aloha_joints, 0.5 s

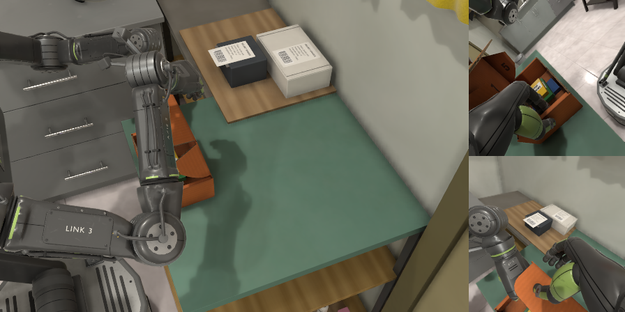R joints 61 17 -52 109 52 -86 58, 453 60 975, -16 36 -92, 93 37 -2, 44, tips 17 16 125, 21 75 125, 4 76 125, -12 76 122, -28 78 109. L joints 35 33 -36 102 83 -86 -55, 410 105 817, 1 -8 -100, 14 99 -8, 3, tips 15 -35 124, 18 -54 125, 4 -53 125, -13 -50 121, -27 -50 109. Torso joints 371. Base. Camera 295 -752 1728, 22 60 -77, 93 -37 -1
[0.615, 0.583, -0.622, 1.775, 1.440, -1.499, -0.955, 0.04, 0.015, -0.035, 0.124, 0.018, -0.054, 0.125, 0.004, -0.053, 0.125, -0.013, -0.050, 0.121, -0.027, -0.050, 0.109, 1.071, 0.292, -0.902, 1.906, 0.905, -1.503, 1.014, 0.46, 0.017, 0.016, 0.125, 0.021, 0.075, 0.125, 0.004, 0.076, 0.125, -0.012, 0.076, 0.122, -0.028, 0.078, 0.109, 0.371, 0.000, 0.000, 0.000]

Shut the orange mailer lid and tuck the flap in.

[0.615, 0.581, -0.621, 1.764, 1.445, -1.501, -0.955, 0.00, 0.015, -0.067, 0.109, 0.020, -0.036, 0.118, 0.005, -0.049, 0.124, -0.011, -0.043, 0.118, -0.027, -0.049, 0.109, 1.072, 0.290, -0.910, 1.878, 0.885, -1.477, 0.985, 0.48, 0.014, 0.015, 0.124, 0.021, 0.075, 0.125, 0.004, 0.075, 0.126, -0.012, 0.076, 0.122, -0.028, 0.078, 0.110, 0.371, 0.000, 0.000, 0.000]
